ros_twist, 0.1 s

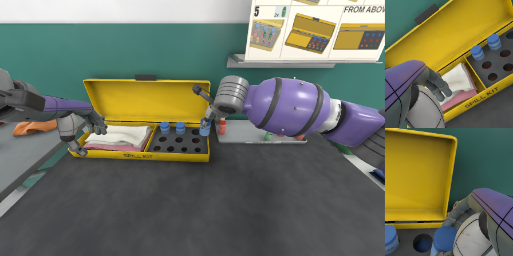R 615 -55 120, 19 36 -91, 89 -45 1, 36, tips 16 21 124, 24 72 125, 7 72 126, -10 43 56. L 434 253 193, 0 0 -100, -100 1 0, 60, tips 15 -9 124, 21 -84 125, 4 -84 125, -13 -85 121. Base. Head 0 38. Camera 196 0 416, 79 0 -62, 0 -100 0

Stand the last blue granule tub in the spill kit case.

right_twist: {linear: {x: 0.068, y: 0.079, z: -0.018}, angular: {x: 0.00, y: 0.02, z: 0.10}}
right_gripper: {position: 0.022}
right_thumb: {thumb_x: 0.000, thumb_y: 0.000, thumb_z: 0.000}
right_index: {index_x: 0.000, index_y: 0.000, index_z: 0.000}
right_middle: {middle_x: 0.000, middle_y: 0.000, middle_z: 0.000}
right_ring: {ring_x: 0.000, ring_y: 0.000, ring_z: 0.000}
left_twist: {linear: {x: 0.000, y: 0.000, z: 0.000}, angular: {x: 0.00, y: 0.00, z: 0.00}}
left_gripper: {position: 0.060}
left_thumb: {thumb_x: 0.000, thumb_y: 0.000, thumb_z: 0.000}
left_index: {index_x: 0.000, index_y: 0.000, index_z: 0.000}
left_middle: {middle_x: 0.000, middle_y: 0.000, middle_z: 0.000}
left_ring: {ring_x: 0.000, ring_y: 0.000, ring_z: 0.000}
cmd_vel: {linear: {x: 0.000, y: 0.000}, angular: {z: 0.00}}
head: {pan: 0.00, tilt: 0.00}
